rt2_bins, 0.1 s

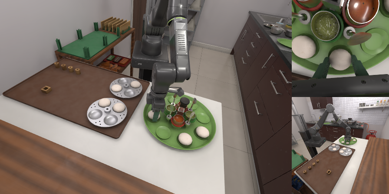R 628 28 31, -1 0 -100, 99 10 -1, 53. Base. Camera 1092 -43 552, -74 4 -67, -4 99 10

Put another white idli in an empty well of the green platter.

0 128 128 127 128 128 128 137 128 128 128
